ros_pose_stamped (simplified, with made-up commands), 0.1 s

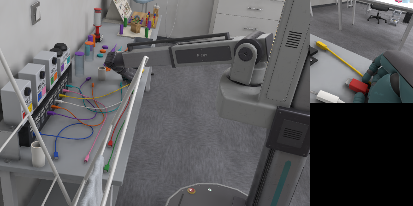R 656 -319 -3, 19 -46 -87, -92 -38 1, 6, tips 17 29 103, 18 66 105, 7 36 87, -8 31 78, -18 32 70. Base. Camera 61 1417 874, 22 -85 -48, -95 -30 10
pose: {position: {x: 0.6562, y: -0.3188, z: -0.0029}, orientation: {x: 0.804, y: -0.536, z: 0.211, w: 0.144}}
gripper: {position: 0.0065}
thumb: {thumb_x: 0.0174, thumb_y: 0.0294, thumb_z: 0.1032}
index: {index_x: 0.0178, index_y: 0.0657, index_z: 0.1047}
middle: {middle_x: 0.0066, middle_y: 0.0361, middle_z: 0.0867}
ring: {ring_x: -0.0084, ring_y: 0.0315, ring_z: 0.0779}
little: {little_x: -0.0184, little_y: 0.0322, little_z: 0.0703}
base: {forward: 0.0000, left: 0.0000, turn_left: 0.000}

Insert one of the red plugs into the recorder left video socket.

pose: {position: {x: 0.6567, y: -0.3194, z: -0.0054}, orientation: {x: 0.804, y: -0.537, z: 0.211, w: 0.143}}
gripper: {position: 0.0057}
thumb: {thumb_x: 0.0175, thumb_y: 0.0304, thumb_z: 0.1044}
index: {index_x: 0.0179, index_y: 0.0646, index_z: 0.1046}
middle: {middle_x: 0.0066, middle_y: 0.0362, middle_z: 0.0869}
ring: {ring_x: -0.0084, ring_y: 0.0313, ring_z: 0.0780}
little: {little_x: -0.0180, little_y: 0.0322, little_z: 0.0704}
base: {forward: 0.0000, left: -0.0001, turn_left: 0.000}
